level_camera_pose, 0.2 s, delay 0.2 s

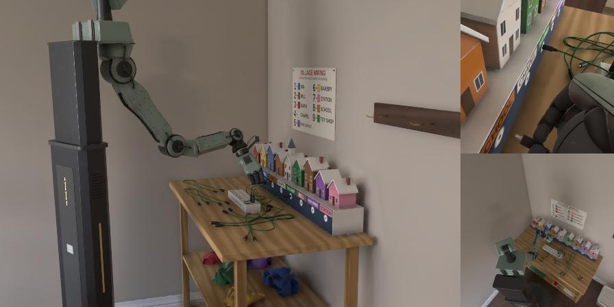R 145 555 2378, 37 89 25, 22 17 -96, 0, tips 22 42 129, 25 65 131, 8 54 75, -13 52 67. Base. Camera 613, 0 17 99, 100 2 0
R536639845537589525522517404000t500500500i500500500m500500500r500500500 B500500500

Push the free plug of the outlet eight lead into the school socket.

R538643845537590525522517404000t503518490i504483489m500499500r500499500
